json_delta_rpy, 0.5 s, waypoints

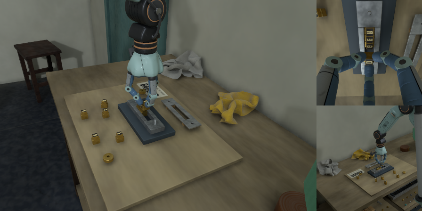R 464 152 88, 2 -1 -100, 94 -35 2, 13, tips 0 -15 146, 13 7 146, -12 7 145. Base. Camera 298 -417 449, 29 79 -53, 95 -31 5

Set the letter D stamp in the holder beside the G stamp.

{"arm": {"position": {"x": 0.1, "y": 0.2, "z": -4.2}, "rotation": {"roll": 0.4, "pitch": 0.1, "yaw": 0.2}, "grip": 0.00, "thumb": {"thumb_x": 0.0, "thumb_y": 5.0, "thumb_z": -2.0}, "index": {"index_x": -6.0, "index_y": -5.0, "index_z": -3.0}, "middle": {"middle_x": 4.0, "middle_y": -2.0, "middle_z": -2.0}}, "base": {"forward": 0.0, "left": -0.3, "turn_left": 0.0}}
